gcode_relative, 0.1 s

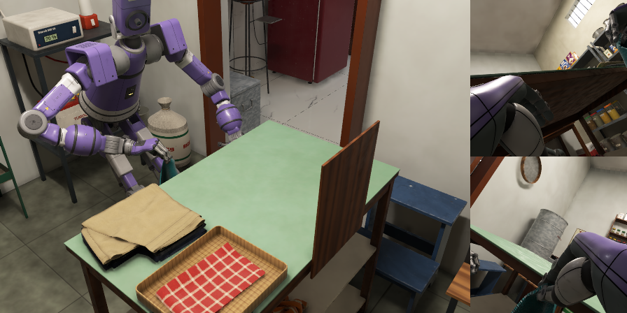R 412 -131 805, 56 46 -69, 62 33 71, 0, tips 16 40 125, 21 53 126, 3 48 126, -13 47 122. L 505 129 678, 51 -73 -46, -31 35 -89, 43, tips 15 -18 124, 21 -76 125, 4 -76 126, -12 -76 122. Base. Camera 1606 -1075 1766, -56 63 -54, 75 66 -2

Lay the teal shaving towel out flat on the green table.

T1 G91 G1 X0.9 Y3.5 Z0.8 A0.0 B0.0 C-1.0 S0.0
T2 G91 G1 X-2.9 Y1.4 Z-1.7 A-1.8 B1.8 C1.0 S43.5
